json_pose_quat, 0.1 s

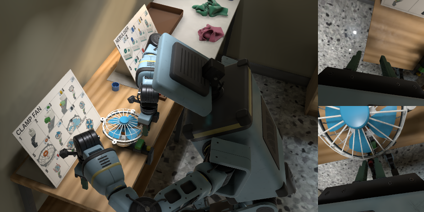R 376 6 138, 0 0 -100, -16 -99 0, 20. L 530 311 152, 1 0 -100, -17 -99 0, 53. Base. Camera 229 1087 1303, 7 -73 -68, -98 -17 8
{"right": {"position": [0.376, 0.006, 0.138], "rotation": [0.001, -0.997, 0.083, -0.002], "gripper": 0.020}, "left": {"position": [0.530, 0.311, 0.152], "rotation": [0.001, 0.996, -0.086, 0.003], "gripper": 0.053}, "base": [0.000, 0.000, 0.000]}

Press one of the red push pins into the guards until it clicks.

{"right": {"position": [0.376, 0.006, 0.140], "gripper": 0.026}}
